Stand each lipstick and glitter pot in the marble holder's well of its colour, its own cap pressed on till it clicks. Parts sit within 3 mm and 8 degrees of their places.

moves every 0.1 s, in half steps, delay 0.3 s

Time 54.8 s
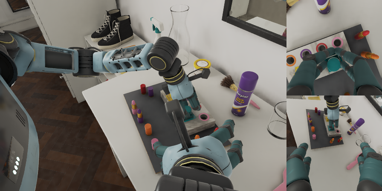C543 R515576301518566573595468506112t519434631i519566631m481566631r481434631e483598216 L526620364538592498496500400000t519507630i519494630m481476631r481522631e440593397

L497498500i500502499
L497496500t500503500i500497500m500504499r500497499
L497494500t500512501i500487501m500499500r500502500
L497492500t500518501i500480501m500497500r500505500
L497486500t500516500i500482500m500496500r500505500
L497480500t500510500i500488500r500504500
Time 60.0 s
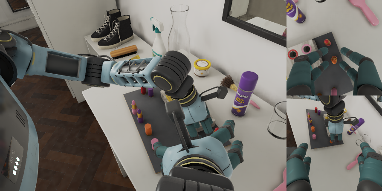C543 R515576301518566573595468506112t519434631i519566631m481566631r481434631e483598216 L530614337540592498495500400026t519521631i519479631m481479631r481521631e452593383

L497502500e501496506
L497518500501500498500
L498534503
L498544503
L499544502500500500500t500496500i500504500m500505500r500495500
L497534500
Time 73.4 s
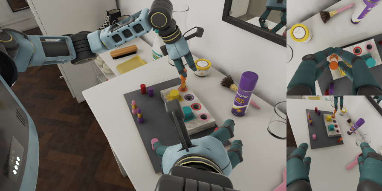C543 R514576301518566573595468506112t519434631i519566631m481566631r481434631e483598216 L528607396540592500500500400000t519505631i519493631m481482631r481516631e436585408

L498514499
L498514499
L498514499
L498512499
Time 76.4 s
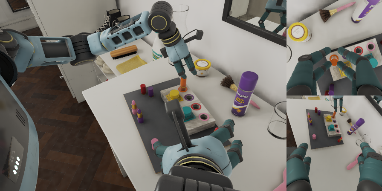C543 R514576301518566573595468506112t519434631i519566631m481566631r481434631e483598216 L528609396540592500500500400012t519514631i519486631m481486631r481514631e435586407

L498506499i500505500m500505500r500495500
L497506500t500499499i500502499m500503500r500498500
L497506500t500495498i500508497m500505498r500494498
L498510499t500494498
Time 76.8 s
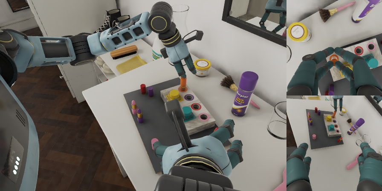C543 R514576301518566573595468506112t519434631i519566631m481566631r481434631e483598216 L528609396540592500500500400000t519507632i519492632m481491631r481508631e435586407

L500514500
L500520500t500495498m500505498
L502524501
L502528501t500496498i500507497m500505498
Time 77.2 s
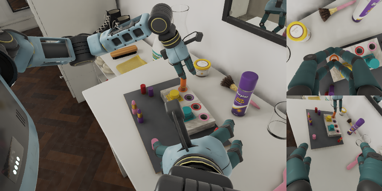C543 R514576301518566573595468506112t519434631i519566631m481566631r481434631e483598216 L528610396540592500500500400000t519506632i519494632m481493631r481506631e435586407

L502532501
hold
Lt500497498i500506497
Lm500505499r500496499
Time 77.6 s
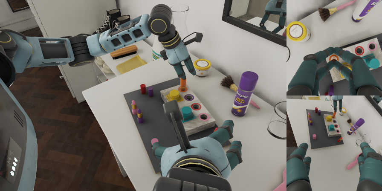C543 R514576300518566573595468506112t519434631i519566631m481566631r481434631e483598216 L528611396540592500500501400000t519505632i519493632m481493631r481506631e435586407

hold
hold
L502512501e495498504
L500498500t500497498i500505497r500497499
L498486499t500502499i500500498m500500499r500501500
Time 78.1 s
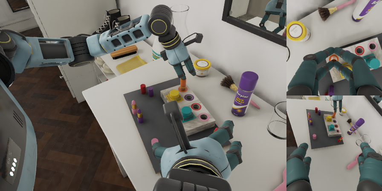C543 R514576300518566573595468506112t519434631i519566631m481566631r481434631e483598217 L528611396540592501500501400000t519506631i519494631m481493630r481505630e435586407

L495478496t500511500i500490500m500492501r500510501
L484474491500502497500t500516500i500484500m500486501r500515501
L470478480501504498500m500487501
L454488468501508498500
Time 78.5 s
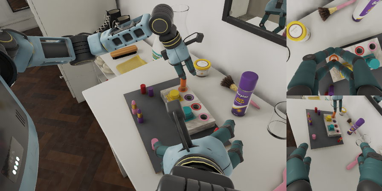C543 R515577301518567573595469506112t519434631i519566631m481566631r481434631e483598216 L528611396539592500500500400000t519507630i519493631m481492630r481507630e435586407

L438496456500512500500r500504500
L424498445500516500500i500499500
L411500435500518500500
L403500429500520500500t500499500
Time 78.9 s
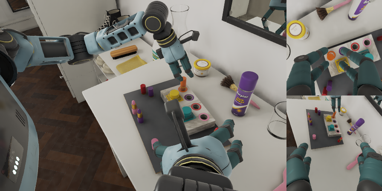C543 R514576301518566573595468506112t519434631i519566631m481566631r481434631e483598216 L523607392540591500497501400028t519522631i519478631m481479631r481520631e433586409

L398500425497520500500i500501500
L400500427497520500500e441498518
L403504429499520502500
L411514435499518502500
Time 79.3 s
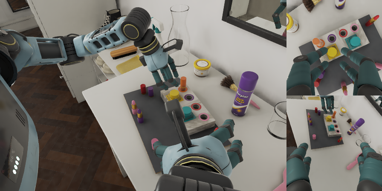C543 R514576301518566573595468506112t519434631i519566631m481566631r481434631e483598216 L509607382541591496487501401028t519522631i519478631m481478631r481521631e424588412

L422528443499516502500
L441538455499512502500
L459540469499510502500
L475530481
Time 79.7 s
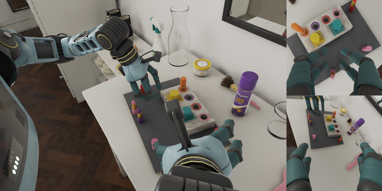C543 R514576301518566573595468506112t519434631i519566631m481566631r481434631e483598216 L494608371541591492477501403027t519521631i519479631m481478631r481521631e414587414

hold
hold
hold
hold
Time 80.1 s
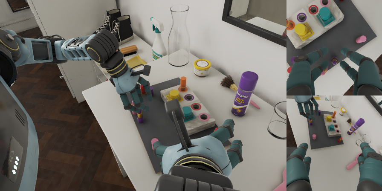C543 R514576301518566573595468506112t519434631i519566631m481566631r481434631e483598216 L487614365540591489472501404027t519521631i519479631m481478631r481521631e408588415

L500516500
L499534502500502500500
L499544502
L497544500t500496500i500505500m500505500r500494500
L498534499
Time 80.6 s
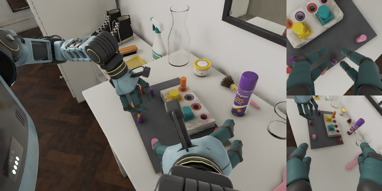C543 R514576301518566573595468506112t519434631i519566631m481566631r481434631e483598216 L487616365539591489472500404027t519521631i519479631m481478631r481521631e407588415

L498522499t500496500m500505500
L498512499t500496500i500505500m500505500r500494500
Lt500496500i500505500m500505500r500494500
Lt500496500m500505500r500494500
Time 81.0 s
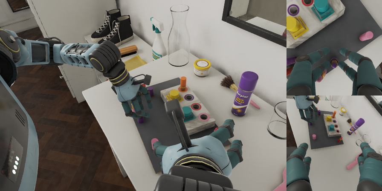C543 R514576301518566573595468506112t519434631i519566631m481566631r481434631e483598216 L487623366539591488471500404020t519518631i519482631m481482631r481517631e404589414

Lt500496500i500505500m500500499r500500499
Lt500496500i500505500m500500499r500500499
Lt500496500
Lt500496500i500505500
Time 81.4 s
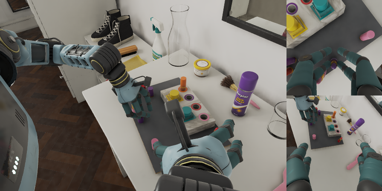C543 R514576301518566573595468506112t519434631i519566631m481566631r481434631e483598216 L487624365539591488471500404010t519513631i519487631m481485632r481514632e404589414

Lt500496500i500505500
Lt500496500
L500496500i500501500
L508480503500502500500t500498499i500505498m500506499r500494498
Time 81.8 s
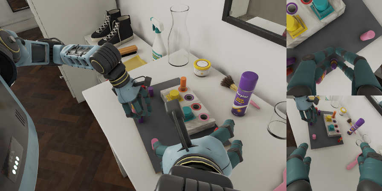C543 R514576301518566573595468506112t519434631i519566631m481566631r481434631e483598216 L487624365539591488471500404000t519509631i519492631m481484631r481515631e404589414

L520458507
L539432515500506500500t500497498i500506497m500506498r500493498
L559414522500508500500t500497499
L580416531500512500500i500505498
L593432536500514500500
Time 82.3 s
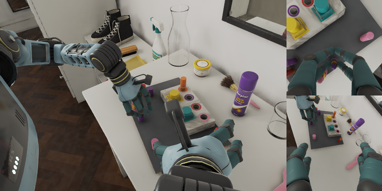C543 R514576301518566573595468506112t519434631i519566631m481566631r481434631e483598216 L488621366539591488470500404000t519507631i519494631m481485631r481514631e405589414

L603458540500516500500
L607478541500516500500
L607492541500514497500
L605500540500514497500
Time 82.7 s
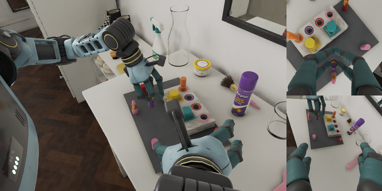C543 R514576301518567573595468506112t519434631i519566631m481566631r481434631e483598216 L500609370538592486465500406000t519507631i519494631m481485631r481514631e418588413

L595518537502512497500
L583534533502512497500
L563546526502508497500t500498499
L544546518501506498500
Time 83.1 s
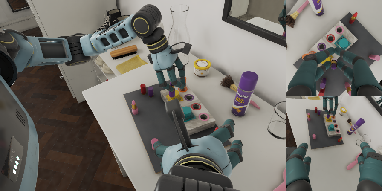C543 R515576301518567573595468506112t519434631i519566631m481566631r481434631e483598216 L518606377536592482457499410000t519507631i519494631m481485631r481513631e431587409

L524534511i500504498
hold
hold
hold
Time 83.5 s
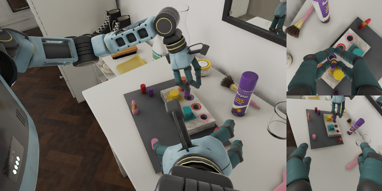C543 R515576301518567573595468506112t519434631i519566631m481566631r481434631e483598216 L530612382535591480451499413000t519507631i519494631m481485631r481513631e439586405

hold
Lt500498499
L498504499
L497508498
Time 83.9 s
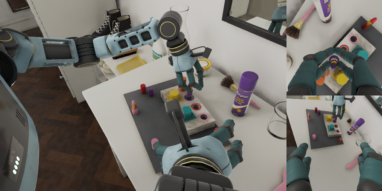C543 R514576301518566573595468506112t519434631i519566631m481566631r481434631e483598216 L532614382535591480451500413000t519507631i519494631m481485631r481513631e440586404

L497510498
L498512499
L498512499
L498512499
L498512499
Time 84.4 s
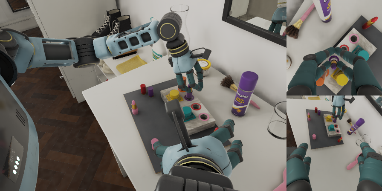C543 R514576301518566573595468506112t519434631i519566631m481566631r481434631e483598216 L531616382535591480451500413000t519507631i519494631m481485631r481513631e439587404

L498512499
L498512499
L497510500
L497508500
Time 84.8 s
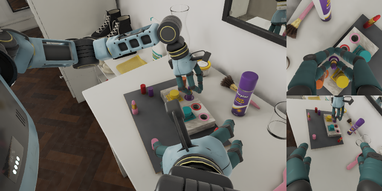C543 R514576301518566573595468506112t519434631i519566631m481566631r481434631e483598216 L531618382535591480451500413000t519507631i519494631m481485631r481513631e439587404

Lt500499499
hold
hold
Lt500498499
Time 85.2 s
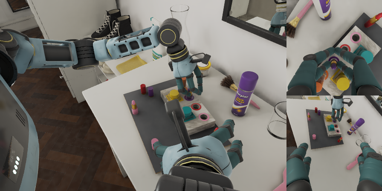C543 R514576301518566573595468506112t519434631i519566631m481566631r481434631e483598216 L531620382535591480451500413000t519507631i519494631m481485631r481513631e438588403

hold
Lt500499500i500501499m500504499r500495499
L498498499t500506500i500494500m500500499r500500499
L498488499t500514501i500485501m500494500r500507500
L498472499t500515501i500483501m500493500r500509500
L497452500i500487500m500493500r500508500
L497434500t500504500m500496500
L489434504500496500500r500502500
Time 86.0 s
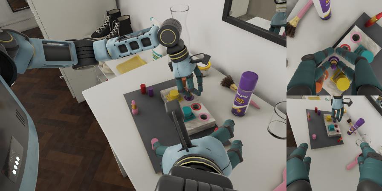C543 R514576301518566573595468506112t519434631i519566631m481566631r481434631e483598216 L531620382535592480451500413008t519513631i519490631m481483631r481515631e438588403

L478450509500490500500t500499500i500499500e494482518
L459472517500484500500
L442488526500476500500i500501500
L425496533500468500500
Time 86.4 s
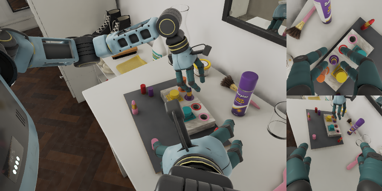C543 R514576301518566573595468506112t519434631i519566631m481566631r481434631e483598216 L531611382535591480452500413030t519523631i519477631m481477631r481523631e440585404

L413500539500462500500
L406502541500458500500
L403508545500458500500
L407524543499460502500
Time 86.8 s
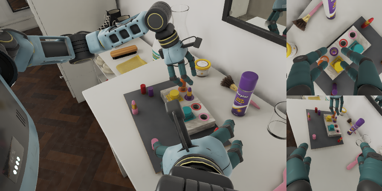C543 R515576301518566573595468506112t519434631i519566631m481566631r481434631e483598216 L523607386538591485463500407029t519522631i519477631m481477631r481523631e433585409

L415548539499464502500
L429562531499468502500
L445564523500476500500
L464548515500484500500
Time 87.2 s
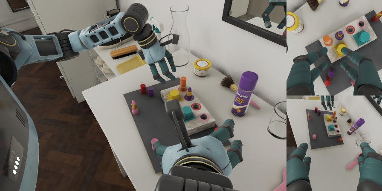C543 R514576301518566573595468506112t519434631i519566631m481566631r481434631e483598216 L508609394541591494485500401029t519522631i519478631m481477631r481523631e416585416

L481528508
L492512501
hold
hold
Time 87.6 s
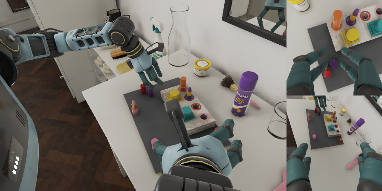C543 R514576301518566573595468506112t519434631i519566631m481566631r481434631e483598216 L498618398541591500501500400029t519522631i519478631m481477631r481523631e403583418

hold
L498510499
L497522498502502501500
L497530498
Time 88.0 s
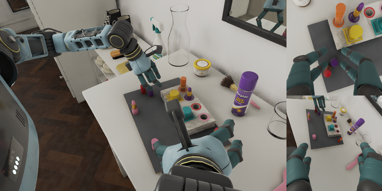C543 R514576301518567573595468506112t519434631i519566631m481566631r481434631e483598217 L497620399541591501502500400029t519522631i519478631m481477631r481523631e402583418

L497528498t500494500i500505500m500504500r500495500
L497522498
L498514499t500494500i500505500m500504500r500495500
Lt500494500i500505500m500504500r500495500
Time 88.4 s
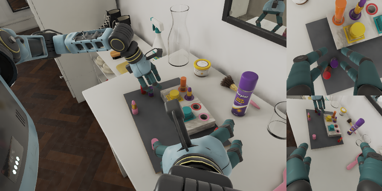C543 R514576301518567573595468506112t519434631i519566631m481566631r481434631e483598216 L497624398541591501501500400028t519522631i519478631m481477631r481523631e402584417

Lt500494500i500505500m500504500r500495500
L498500499t500494500i500505500m500504500r500495500
Lt500494500i500505500m500499500r500500499
Lt500494500i500505500m500499500
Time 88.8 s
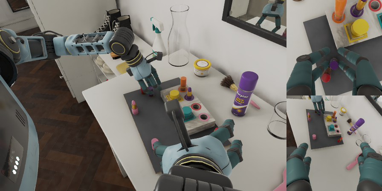C543 R514576301518567573595468506112t519434631i519566631m481566631r481434631e483598216 L497626398541591501501500400014t519514631i519484631m481482631r481517631e401585417

Lt500495499i500505500r500500499
Li500505500
Lt500498500i500505500r500501500
Lt500499500i500501500m500502500r500499500
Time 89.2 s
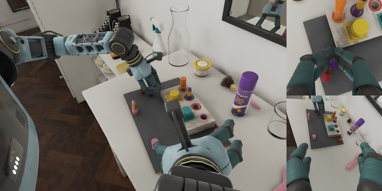C543 R514576301518566573595468506112t519434631i519566631m481566631r481434631e483598217 L497626398541591501501500400001t519507632i519490631m481481631r481517631e401585417

L498494499t500497498i500504497m500506498r500495498
L498476499t500496498i500505497m500507498
L500452500
L508418496500502500500r500495499
L520396490500506500500
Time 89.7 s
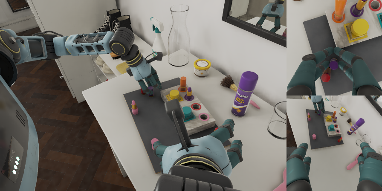C543 R514576301518567573595468506112t519434631i519566631m481566631r481434631e483598217 L497626398541591501501500400000t519505631i519492631m481482631r481516631e401585417

L547392475500516500500
L572406464500528500500
L599438452500536500500
L614468446500542500500
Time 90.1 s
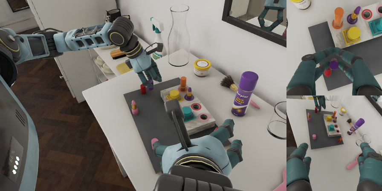C543 R514576301518567573595468506112t519434631i519566631m481566631r481434631e483598217 L498615398541591500500500400000t519505631i519492631m481483631r481516631e405583418

L618488444500542500500
L611496446501540498500
L590504458501534498500
L565510467500526497500
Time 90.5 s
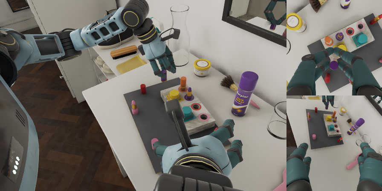C543 R515576301518567572595468506112t519434631i519566631m481566631r481434631e483598217 L513604392539592493483500402000t519505631i519492631m481483631r481516631e424584414

L537510481
L517508491500506497500i500504499
Lt500498499
Li500504498
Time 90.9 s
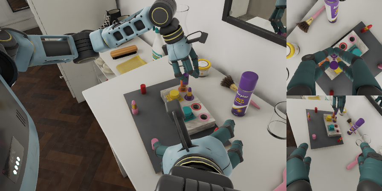C543 R515576301518567573595468506112t519434631i519566631m481566631r481434631e483598216 L529604384537592485463500407000t519505631i519492631m481483631r481516631e440583406

hold
L497498500
hold
L497498500
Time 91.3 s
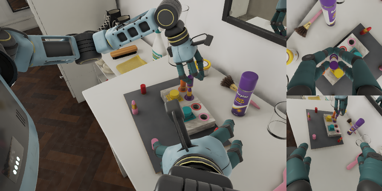C543 R514576301518566573595468506112t519434631i519566631m481566631r481434631e483598216 L531605383537592484460500408000t519505631i519492631m481483631r481516631e441583405

L497498500
hold
L497498500
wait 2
L498502499
L498506499
L498510499t500498499i500503499
L498512499
L498512499
